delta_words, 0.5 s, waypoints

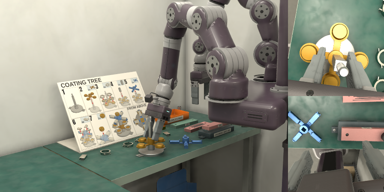R 235 348 1592, 0 100 0, 60 0 80, 94. L 16 453 1424, -32 91 -28, -66 0 75, 38. Base. Camera 519, -1 20 98, 100 3 0

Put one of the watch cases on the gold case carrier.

R right 0 tipaway 0 L left 12 up 113 tipaway 1 cw 1 tipright 2 B500500500
